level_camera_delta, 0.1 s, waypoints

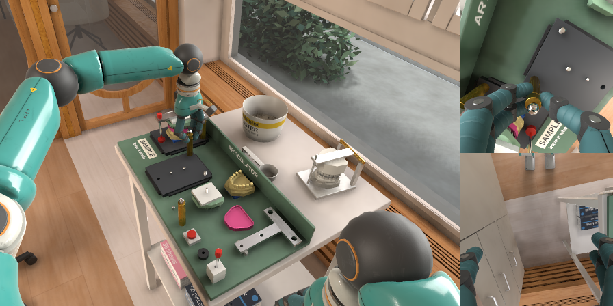R 145 473 161, 0 100 0, -41 0 91, 126, tips 0 -75 146, 12 74 147, -12 74 147. L -74 594 759, 0 100 0, -54 0 -84, 7, tips 0 12 145, 12 -12 146, -12 -12 146. Camera 1553, 5 65 76, 100 -7 0

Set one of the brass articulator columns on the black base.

R500500500500500500500 L499501500500528500493t500491496i500507497m500506498
